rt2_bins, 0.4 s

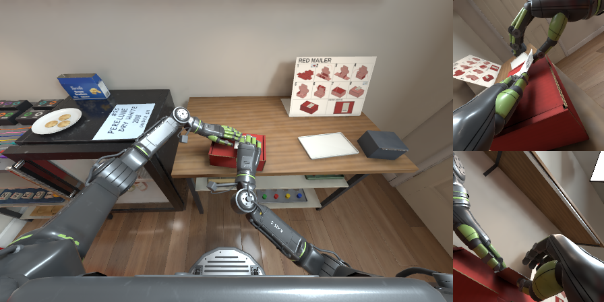R 493 -67 939, 87 -13 -47, 46 -7 88, 24, tips 16 26 125, 21 65 125, 4 65 126, -12 65 122, -28 67 110. L 554 23 855, -3 -29 -96, -5 96 -29, 30, tips 56 -104 74, 26 -144 96, 5 -154 101, -18 -145 97, -40 -123 85. Base. Head 0 50. Camera 98 1 1377, 64 0 -77, 0 -100 0

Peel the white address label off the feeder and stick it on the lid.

0 131 128 128 128 128 128 196 128 128 128 128 128 128 128 128 128 128 128 128 128 128 128 130 125 137 116 124 127 222 128 128 128 128 128 129 128 129 129 128 129 129 128 128 128 128 128 128 128 128
